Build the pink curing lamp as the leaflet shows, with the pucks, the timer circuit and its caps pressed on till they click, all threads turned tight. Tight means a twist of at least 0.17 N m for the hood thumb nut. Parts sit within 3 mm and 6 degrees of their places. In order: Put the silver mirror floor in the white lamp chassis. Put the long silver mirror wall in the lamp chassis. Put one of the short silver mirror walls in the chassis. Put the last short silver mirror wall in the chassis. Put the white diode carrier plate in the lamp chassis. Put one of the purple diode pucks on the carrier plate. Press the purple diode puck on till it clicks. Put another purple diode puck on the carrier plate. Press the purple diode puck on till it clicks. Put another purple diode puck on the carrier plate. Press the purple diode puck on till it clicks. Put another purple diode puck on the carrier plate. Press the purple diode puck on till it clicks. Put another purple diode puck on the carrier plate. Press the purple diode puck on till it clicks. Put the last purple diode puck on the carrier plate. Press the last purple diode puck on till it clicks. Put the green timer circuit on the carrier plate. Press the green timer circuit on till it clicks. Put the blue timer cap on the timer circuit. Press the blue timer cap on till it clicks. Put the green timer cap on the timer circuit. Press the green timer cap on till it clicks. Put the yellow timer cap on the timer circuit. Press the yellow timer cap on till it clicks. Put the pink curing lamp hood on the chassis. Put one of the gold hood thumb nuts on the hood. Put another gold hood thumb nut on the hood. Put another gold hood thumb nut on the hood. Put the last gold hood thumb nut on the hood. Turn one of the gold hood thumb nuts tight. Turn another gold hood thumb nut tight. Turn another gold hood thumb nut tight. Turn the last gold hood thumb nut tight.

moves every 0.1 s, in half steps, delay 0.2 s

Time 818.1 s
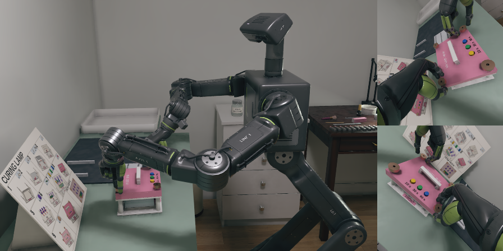C518 R467637558501600501412501452032t515523624i524570626m507570625r490541561l479540556e494584647 L441636514500600500547499412032t515477624i524430625m506430625r490460562l479461556e518598457

R500498502498420500500r500500502l500500502 L502498504502422500500r500500502l500500502e511546509
R500498502498424500500r500500502 L500498502500424500500r500500502e502550522
R500498504498428500500r500500502 L500498500500424500500r500500502l501500502
R502496502500426500500e496536482 L502498502500424500500
R504498500500418500500e493564463 L502498502498418500500
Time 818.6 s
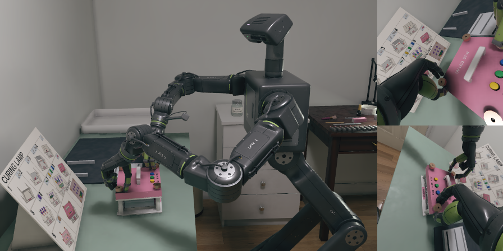C518 R467637558501600501470501405032t515523624i524570625m507571626r490540565l479539560e495581652 L441636514500600501595500469033t515477624i524430625m506429625r490460565l478461558e521606458

R504500500500410500500t500502500i500497500m500497500e491572441 L502498500498410500500t500498500i500501500m500502500
R502502502500402502500t500504500i500495500m500494500 L500498500500402500500t500495500i500504500m500504500e453504560
R504500502500394502500i500495500 L500498500500396500500
R504498500500406500500t500504500i500495500m500494500 L502496500498408500500t500496500i500504500m500504500
R504498500500430500500t500503500i500496500 L504498502498428498500t500499500i500504500m500504500e463492559
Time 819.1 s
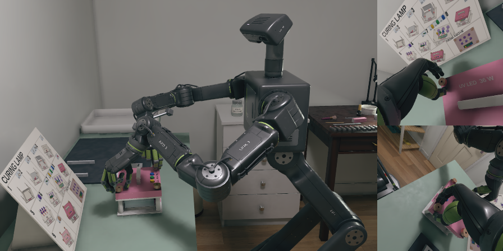C518 R467637558501600501551500414026t515526624i524567625m507567626r490540566l479539560e492593635 L441636514499600502586500550027t515474624i524432625m506432625r490460566l479461560e511609472

R504496502500458502500t500503500 L504496502498456498500t500501500i500504500m500504500
Rt500501500m500498499 Lt500498499i500499500m500499500
R502498502t501508498i499497499m499495498r500500499l500500498 Lt501491498i500502499m500502499r500499498l500499499
R502498502502500500500t501514496i499494498m499493497r500500497 Lt501484496i499505498m500505498r500500497l500500497
Rt501516495i499493497m499492496l501500497 Lt501483496i499507499m500507498r500500497
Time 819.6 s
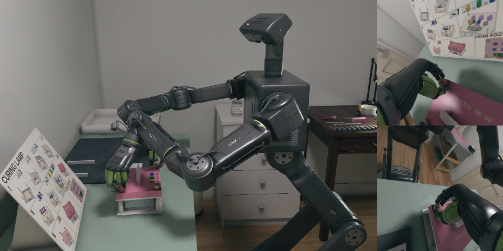C518 R468637558501600500584499445019t515528624i524562625m507563626r490540566l479539560e490591625 L441636514500600500555500583022t515473624i524436625m506436625r490460566l479461560e506608480

Rt501516495i499492497m500490496r500500497 Lt501486496i499505499m500505498r500500497l501500497
R502498500500516502500t501512497i499494499m500492498r500500497l501501497 L500498498500516500500t501485496i499506499m500506498r500500497
R502498500500540502500t501510498i499496499m500493498 L500498498500540500500t501485495i499506498r500500497l501499498e515492463
R500498502500570500500r500500497l500500498 L502498498500568500500t501484495r500500497l500500498
R498498502500594500500l500500498e516510588 L500498500500594500500l500500498
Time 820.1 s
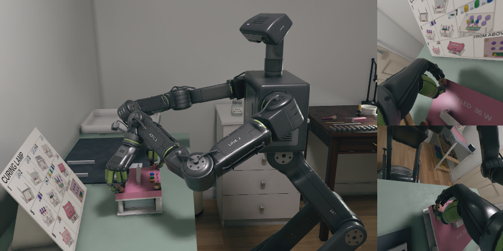C518 R468637558501600501579500438016t515530624i524561625m506562626r491540561l479540556e491592629 L441636514500600500563500578017t516470624i523438625m506438624r490460561l479461555e508607477

R500498502498602500500r499501497l500500498 L500498500502602500500r500499497l500500498
R500496502498598500500t500511497i499494499l500501498 L502498500502598500500
R500496502498592500500 L502498500500592500500
R500496502498586500500 L502498502500588502500t500485495r499499499l500499499e530478460
R500496502498582500500t500508498i500496499m500495498r500501499l500501499 L502498502502584500500
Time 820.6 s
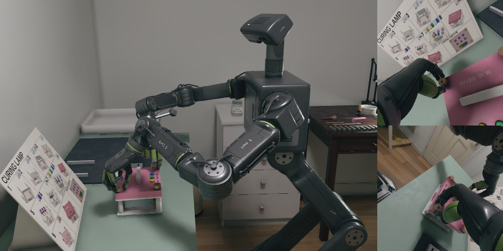C518 R468637557501600501505501400017t515530624i523561625m506562626r490541557l479541552e496592649 L441636514500600500600500504017t516469624i523437625m506438625r490459558l479461552e519604460

R500498502500582500500t500506498i500497499m500496498e501500506 L502498500502584500500e507480485
R500498502500584500500t500504499i499498499r500501500 L502498502502584500500r500499499l500499499
R500496502500586500500t500502499i499499499m500497499r500501502l501499501 L502498502502586500500
R500496502498590500500t500505499i499498499r500500503l501499502 L502498502500590500500
R500498502498596500500t501509498i499496499m500495498r500500501 L504498502500594502500
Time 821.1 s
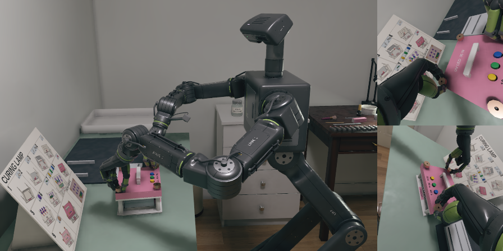C518 R467637558501600501432502427017t515529624i524561625m506562625r490542557l478542552e496592650 L441636514501600501573500431017t516469624i523437625m506437625r490458556l478459551e520600457

R502498502500602500500t501514496i499494498m500493497r500500499l500500499e481510422 L504498504500602500500
R502498502500606500500t501513496m500494497 L504498504500608500500t499487496i499506498r500499500
R502498502500592500500t501505499i500498499m500498499l500500499e485496414 L504498504500594500500t500494498i500502499m500503499e437464581
R504496502500570498500t501499500i500501500m500501500r500500501l500500501e487476437 L506496505500570500500t501500500i500499500m500499500r500501500
R504496502502526500500t501497500i500504500m500503500e488454473 L506496503500526502500t501502500i500497500m500497500r500501500
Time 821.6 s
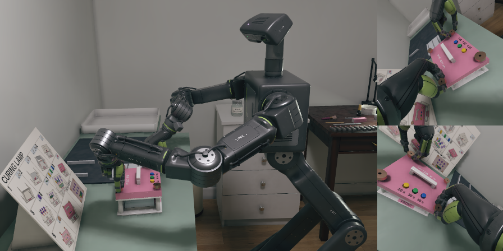C518 R467637558500600500401500510016t513529624i524560625m506561625r490542558l478541552e491595630 L441636514501600501489501401017t515469624i523438625m506437625r490457556l478459551e505595474

R502498500502476500500t501495500i500505500m500505500e492450517 L504498502498478502500t500503500i500495500m500495500
R502498500500434500500t501493500i500508500m500509500r500500502l501499502 L502498500498434500500t500504500i500494501m500494501r500501502l500501502
R502496502500406500500t501496500m500507500l501498503 L502498500498406500500t499504500r500501506l501502505
R502498504500398500500t500499500m500503500r500500502l501499503 L502498500498396500500l500501504e565516423
R502498502500400500500t500501500r500500502l501499503 L500498502500398502500i500499500m500499500
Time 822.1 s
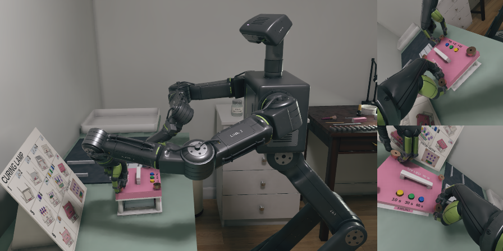C518 R467637557500600501400500498031t515523624i524568625m506569625r490542560l479540554e491586637 L441636514501600501501501400028t516475624i523432625m506432625r490459558l478459552e510598466

R502498502500404500500l500500502 L500498502502406502500r500500502l500500502
R502498502498410500500r500500502l500500502 L502498502502414500500r500500502e530510475
R500498502498416500500r500500502l500500502 L502498502500418500500r500500502e516530497
R500496502498420502500 L502498502500420500500r500500502l500500502e507548517
R500496502498424502500r500500502e502510502 L500498502500420500500r500500502
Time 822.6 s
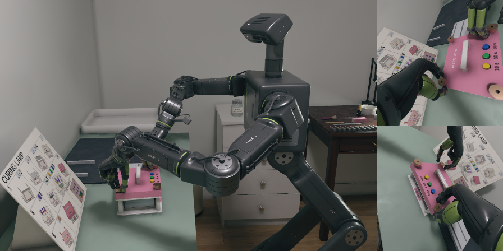C518 R467637558501600502439502421032t515523624i524570625m506570625r490542563l479539558e495583652 L441636514500600501578500438032t515477624i523430625m506430625r490459563l478460557e521601456

R500498502498424500500r500499501l500500501 L500498500500422500500e486526527
R502500502500420500500r500499501e494542471 L502498502498420500500r500501501l501500501
R502498502500416502500r500499501e490556449 L502498502498414500500
R504500502500408500500t500504500i500496500m500495500 L502496500498408500500t500496500i500505500m500505500e457502553
R504500500500398500500 L502498500500400500500l500500501
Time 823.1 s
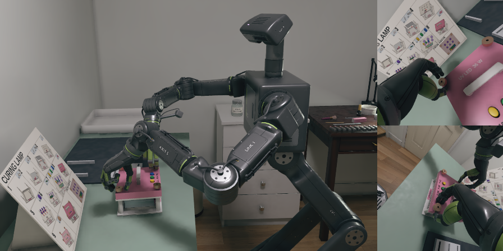C518 R467637558501600501510501400032t515523624i524570625m506570625r490541565l479539560e494591646 L441636514500600501600500509032t515477624i523430625m506430625r490460566l478461559e517608464

R502498500500400500500t500504500i500496500m500495500 L502498500498402500500t500496500i500505500m500505500
R504498500500420500500t500504500i500496500m500496500 L504498502498420500500t500497500i500504500m500504500e458498567
R504498502500454502500i500496500 L504496502498454500500t500497500e473484534
R502498502500504502500t500499500i500501500m501500500 L502496500498504498500t500497500
R502498500502550502500t500505499i499500500m500498499l500500499 L502498500500548498500t500496499i500502499m500502499l500500499
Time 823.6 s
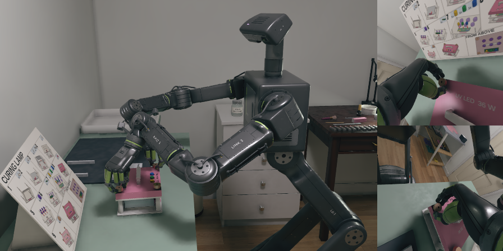C518 R467637557502600500579499439022t515527624i524565625m506564625r490541566l479539560e490591627 L441636514499600501562500579021t515472624i523436626m506436625r490460566l478461560e507608479

R502498502502584500500t501511497i499497499m500495498r500500497l501500497 L502498502500584500500t501490497i499505498m500505498r500500497l500500498e536490433
R500498502500600500500t501517495i499492498m499491497e518502590 L502498502500600500500t501484495i499508497m499508496l501500497
R502496502498600500500r500500497l501501497 L504498500500600500500i499506498r500500497
R502496502498594502500t503514496i499493498r500500497l501500497 L502496500500596500500t499485496i499507499m500508497r500500497l501499498
R502496500498588502500t503514496m500492497l500500498 L502496500500590500500i499507498r500500497l501500498
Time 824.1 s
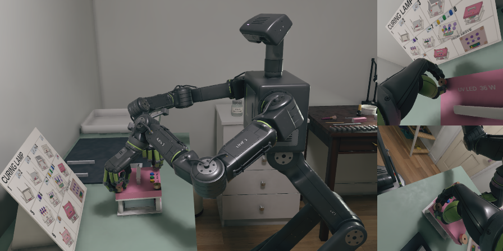C518 R467637558501600502529501404016t514531623i524563625m506562625r490540563l479539557e494592646 L441636514500600500596500529016t517470624i523439625m506438625r490460563l479461557e516605463

R502496500498584500500i498493498r500500497l500500498 L502496500502584500500t498486496r500500497l500500498e521476468
R502496500498584498500m500493497r500500497l500500498e505500512 L502496500502584500500r500500497l500500498
R502496500498584498500 L502496500502584500500
R500496500498584500500t502515496r499501498l500501498 L502496500502584500500r500499498l500499498
R500496500500588500500 L502496500500588500500
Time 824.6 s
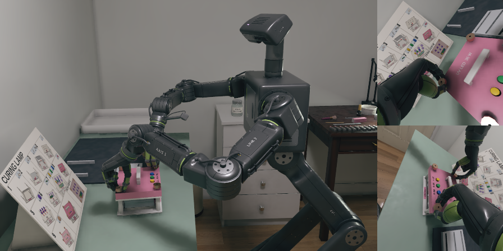C518 R467637558501600501450501414016t515531624i523563625m506561625r491540559l479539553e496590652 L441636514500600500586500449016t516469624i523439625m507438625r490460559l479460554e521600456

R500496500500594500500 L502496500500594500500
R500496500500600500500r500501499l500501499e480510428 L502496500502598500500t498486495r499499499l500499498
R500496500500606500500 L502498502502604500500
R502496500502600500500t502509498i500496499m500496499e484502406 L504496502500600500500t499491498i500504499m500505498r500499499l500500499e431464580
R502496500502580498500t501502500i500499500m500499500r500499500l500499500e486484425 L504496502500582502500t500498500i500501500m500501500r501500501l500501501
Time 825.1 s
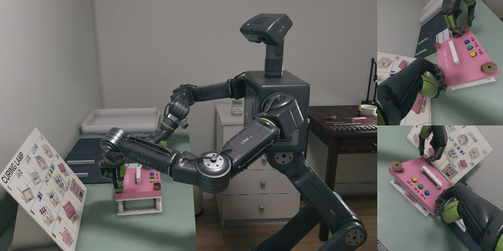C518 R467637558501600500401501483016t514531624i523563625m506561625r490542557l478541551e492594636 L441636514501600501516501401016t516469624i523439625m507438625r490459557l478459552e510598468

R502496500502546500500t501498500i500502500m500501500r500499501l500499501e490466457 L504496502500546502500t501501500i500497500m500498500r501501501
R504496500502498500500t501497500i500504500m500503500e494464503 L504496502500496500500t500503500i500495500m500496500
R504498502502452500500t501495499i500507500m500508499r500500502l501500502e499470540 L502498502498452500500t500505500i500492500m500492500r500501502l501500502
R502498502502416500500t501495500i500505501m500509500 L502500502498416500500t499506500r499500504l501501504
R502496502500400500500r500501504l501499505 L502496502498398500500t499503500r499501504l500501503
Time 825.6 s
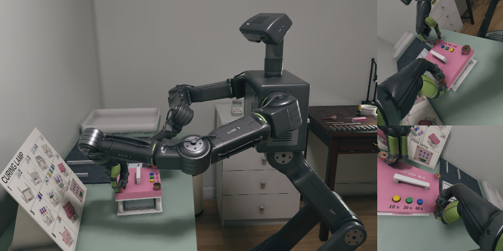C518 R467637557500600500402500521022t514527624i523566625m506564625r490541558l478540552e490587631 L441636514500600501478501402023t516473624i524436625m507435625r491460558l478459552e506595472

R502496504500400500500i500501500m500502500r500500504e521488584 L502494502500398502500i500498501e560508433
R502498504500404500500l500499503 L500498502502404502500r500500502l500500502
R500498504500408500500r500500502l500500502 L500498502502410502500r500500502
R500500504500414500500r500500502l500500502 L502500502500416500500r500500502e521522488
R500498502500420500500r500500502 L502498502500418500500r500500502l500500502e511546509
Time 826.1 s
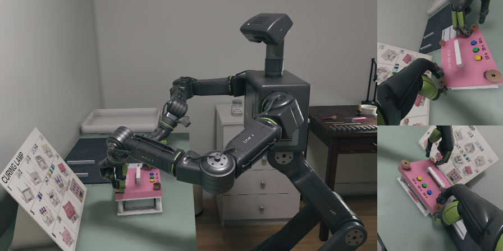C518 R467637558501600501423501436033t515523624i523570625m506571625r490541563l479539557e495584650 L441636514500600500563500422033t515477624i524430626m507429625r490460563l478460557e520598456

R500498502498422500500r500500502 L502498502500420500500e500550524
R500498502498424500500l500500501 L500496500500422500500
R502498502500422500500r500499501 L500498502500420500500r500499501l501500501
R502498500500416500500e492554457 L502498502500416500500
R502500500500412500500t500505500i500496500m501496500 L502498500500412500500t500496500i500506500m500505500e462504545
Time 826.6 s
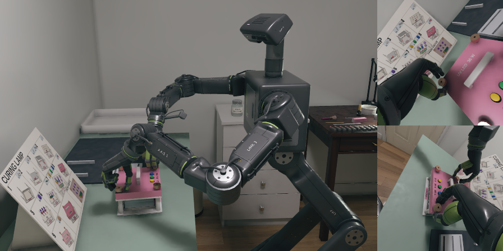C518 R467637558501600501488501401033t515523624i523570625m506571625r490541565l478539559e495585650 L441636514500600501599500487033t515477624i524430626m507429625r490460565l478460559e520607461

R506502503500404500500 L502498500498404500500t500495500
R504498502500396502500t500505500i500496500m500496500 L502496500498398500500i500507499m500505500
R504498500500410502500t500504500i500496500m500496500 L502498502498410500500t500496500m500505500
R504498500500434500500t500504500i500496500m500496500 L502498502498434498500t499496500i500502500e463486551
R504498500500464500500t500501500i500501500m500501500 L504498500498464498500t500499500i500501500m500501500
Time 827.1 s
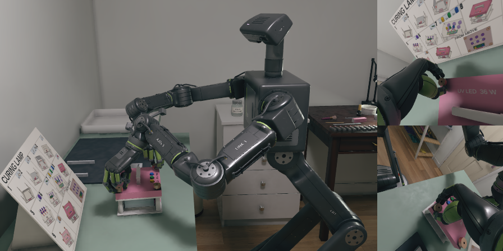C518 R467637558501600501569499428023t515528624i523566625m506567625r490540566l478539560e491591630 L441636514499600501573500568022t516472624i524437625m507435625r490460566l479460559e509610477

Rt500505499i500500499m500500499l501500499 L504496500t501493498i499504499m499503498r500500498l500500499
R502498500502498502500t500511497i500497499m500497499r500500497l501500497 L504496502500498500500t502486496i499507498m499506497r500500497l500500497
Rt501517495i499493498m500493498 Lt502484495i499508497m499507497
Rt501516495r500500497l501500497 L502496500t502484495i498511497m500507497r500500497l501500497
R504498500500504502500t500516495i499494499m499494498r500500497l501501497 L502496500500502500500r500500497
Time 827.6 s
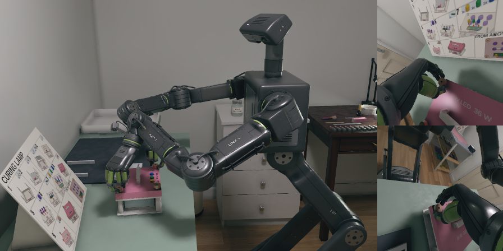C518 R467637558502600501584499446018t516530624i523562624m506564624r490540564l479539558e490590625 L441636514500600500555500583017t515470624i524437625m506438625r490460564l479460557e506608480

R502498500500522502500m499494498r500500497 L502496500500520500500m500507498l500500498
R502498500500546502500r500500497l500500498 L502496500500546500500r500500497l500500498
R502498498500574502500r500500497l500500498 L502496500500574500500e534490437
R500498500500596500500l500500498 L502498500500596500500m500505498r500499497l500499498
R498496500498600500500e519494584 L502498500502600500500t501486496i499510497l500499498
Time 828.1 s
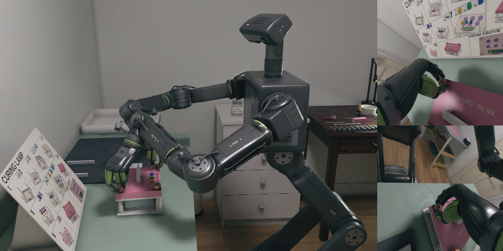C518 R468637558501600501568500427016t516531624i523561625m506563624r491540560l479540554e492592635 L441636514500600500574500567016t516470624i523438626m506439625r490460560l479460554e510607472

R498496500498596502500i499494498r499501498l500501499 L502498502502596500500i499509497m500504498
R498496500500590502500 L502498502500590500500t500487496r499499499l500499498
R500496500498584500500 L502496502500584500500t500488497m500504499e525478466
R500496500498580500500r500502499l500501499e507498517 L502496502502580500500r500499499
R500496502500582500500 L502496502502580498500r500499499
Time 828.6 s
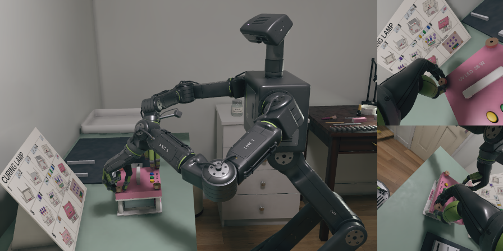C518 R468637558501600501486502401016t516531624i523561625m506563624r490540557l479541552e496588652 L441636514500600500599500485017t516470624i524438626m506439625r490459557l478459551e521603457

R500496500500584500500 L504498502502582500500t500488497i499508498m500503499
R500496500498586500500 L504498502500586500500t500490497i499507498r500499499
R500496502498592500500 L504496502500592500500t500491497i499506498m500502499
R500496502500596500500e481510438 L504498502500596500500t500493498i499505498m501501499
R500496502500602500500 L504498502500600500500i499506498
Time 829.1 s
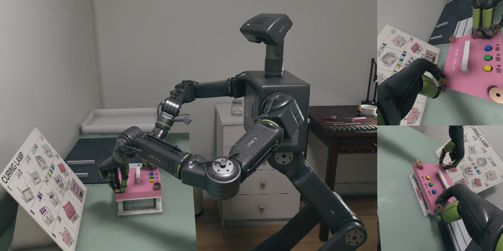C518 R467637557501600500420501441016t515531624i523561625m506564625r490542556l478542551e495591647 L441636514500600500559500419017t515470624i524438626m506438625r490457556l478458551e517601459

R502496504500606498500t502513496i499495498r500501500e482508408 L504498502500606500500m500502499l500500501e429466580
R504496504500590498500t501505499i500498499m500497499e485490414 L504496504500592500500t500497499i499503499m500501500
R504498502502566500500t500499500i500501500m500501500r500499500e489476441 L504496502500566502500t500501500i500499500m499499500l500500499
R504496502502520500500t500497500i500503500m500503500r500499500e494474479 L504496502500520502500t500503500i500497500m500497500l500500499
R504496502500472500500t500495500i500505500m500504500 L504496502498472500500t500504500i500495500m500495500
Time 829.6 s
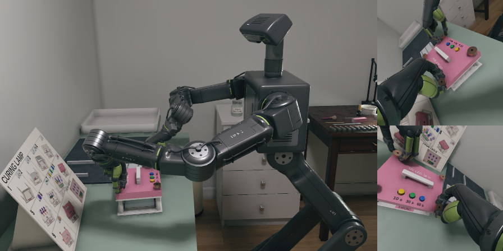C518 R467637557501600500403500525017t515531624i524562625m506564625r490543556l478542551e490590627 L441636514501600501474501403019t515471624i524438625m506438625r490457556l478458551e503594477

R504498502500432500500t500493500i500507500m500506500r500500503l500499503 L504498500498432500500t500506500i500492500m500493500r500501502l500500503e542522437
R502498502500406500500t500495500m500504500r500499504 L500498500498404502500i500494500r500502506l501501503
R502498502500396500500r500497504l501498506e516482588 L502498500500396500500t500501500i500497500r500501504l501502506
R502498502500398502500r500499506 L502498502502400500500r500501507l501501503
R502498502498406502500l500500503e519484562 L500498502502408502500l501502503
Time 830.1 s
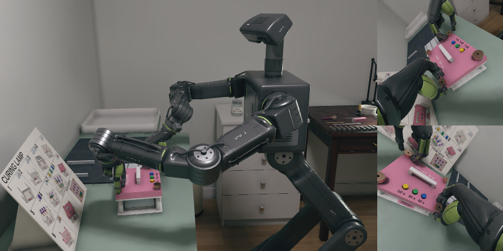C518 R467637558501600501403501477031t515524624i524570625m506571625r490541559l478541554e492585642 L441636514500600500523500403033t515478624i524429625m506430625r490459559l478459553e514598462

R500496502498414500500l500500502 L500498502500416502500r500501505l501501503e530506475
R500498502500420500500r500500502l500500502 L502498502500420500500r500500502e516528497
R500498502498424500500 L502500502500422500500e507548517
R500496502498426500500 L500496502500424500500l500500501e498542524
R500498502498426502500 L502498500500424500500l500500501
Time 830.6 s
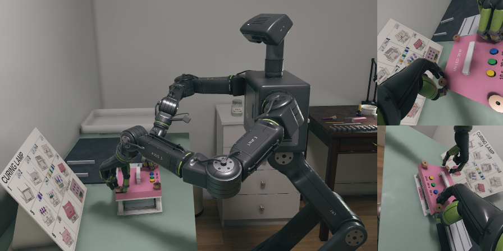C518 R467637557501600502452502412032t515523624i524570625m506571625r490540565l479539559e495581652 L441636514500600501587500451032t515477624i524429625m506430625r490460566l479461558e522604457

R502498502500420502500e494550471 L502498500500420500500
R504498502500414500500e492574449 L502498502500414500500
R504500502500406498500t500504500i500493500m500496500 L500498502498406500500t500495500i500505500m500504500e455504554
R504500502500398500500i500492500 L500496502498398500500
R504498500500400502500t500504500i500497500m500496500 L502496500498400500500i500505500m500504500
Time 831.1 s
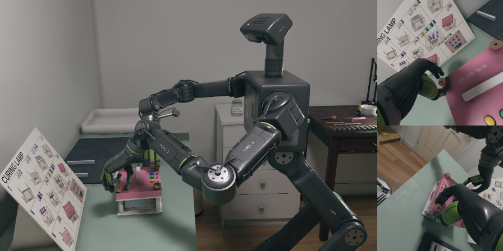C518 R467637558502600501526500403032t515523624i524570625m506571625r490540566l479539559e493592642 L441636514500600502597500525032t515477624i524429625m506430625r490460566l479461559e515609467

R504498500500418502500t500503500i500497500m500496500 L504498500498420500500t500496500i500505500m500504500e458500567
R504498500500446502500t500499500m500496500 L504498500498446498500t500500499i500501500m500499500e470484540
R504498500502474502500t500501499i500501500m500501500 L504496500498474498500t500495499i499502500m500501500
Rt500507499i499500500m500500499r500500499l500500499 L502496500t501489497i499504498m500504498r500500497l500499498
Rt501514497i499497499m500497498r500500497l500500497 L502498502500500500500t501483496i499507498m500507498l501500497
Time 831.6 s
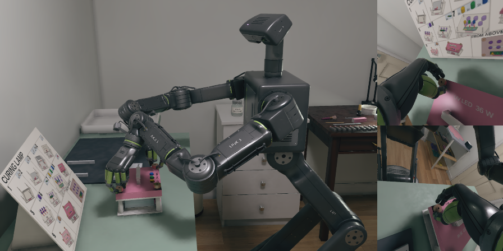C518 R468637558502600500583499444023t515525624i524562625m506564625r490540566l479539559e490591625 L441636514500600501556500583022t515472624i524436625m506435625r490460566l479461559e506608480

Rt501518495i499494498m500494498l501500497 Lt501487496i499505498m500505498r500500497l501500497
R502498500500500500500r500500497 Lr500500497l501499498
R502498500500510500500t502523492i499490497m500491497r500500497l501501498 L502498500500510500500t502485495i499507498m500506498l500500498
R502498500500524500500t502523491i499489496m500490496l500500498 L502498498500522500500t502484495r500500497l500500498
R502498500500542500500t503524491i498487496m500489496r500500497l500500498 L502496498500540500500t501483495i499508498m500507498r500500497l500500498
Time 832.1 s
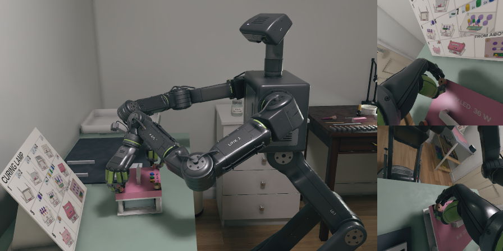C518 R467637558501600501583499445017t515531623i523562624m506563624r490540562l479539556e490591626 L441636514500600501556500583017t515469623i523437625m506437624r490460562l479460556e506608479

R502498500500558500500t503524491m499488495r500500497l500500498 L500498500500558500500t501480493i499510497m500508497l500499498
R502496500500566502500l500501498 L500498500500568500500t501477492i499511496m500509496r499499497l500499498e531490444
R500496500500568502500r500501498l500501498 L502498500500570500500t501474490i498512496m500510495
R500496500498560500500 L502496500500560500500i498511496l500499499
R500496502498546500500 L500496500502546500500r500499499l500499499
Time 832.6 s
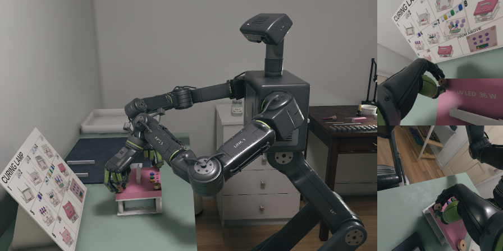C518 R468637558501600501548501412015t515531623i523561625m505562624r491540558l479540553e493593640 L441636514500600500588500548016t516469624i524439625m506438624r490459558l479460552e513606467

R500496502500528500500t503525491m501490496r499501499l500501499 L500496500502528500500t501475490
L502496500500512502500
Lm499510496r500498499
Rm500489495r500502499
hold
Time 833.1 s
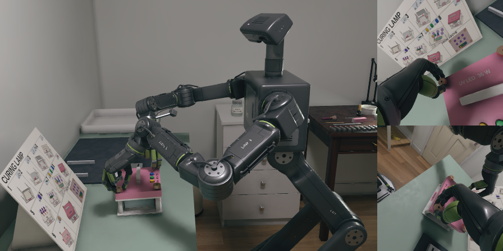C518 R467637557501600501521500402015t515531624i524561625m506562624r490541557l478542551e495594645 L441636514499600501598500520016t517468624i524438625m506438624r490458556l478459551e517606463

R502498500500502500500
R502498500500512500500 L500496502500512500500
R502496502500526500500e503490516 L500496502500528500500
R502498502500536500500 L502496500500536500500
R502496502500536500500 L502496500500536500500t499476490
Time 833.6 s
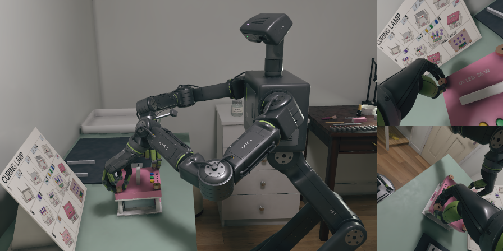C518 R467637557501600501514500401015t515531624i524562625m506562624r490543556l478542551e495593647 L441636514500600500599500513015t517468624i523438625m506438624r490457556l478459551e518605461

R502496502500524500500 L502496502500524500500
hold
L502496502502502500500
hold
hold
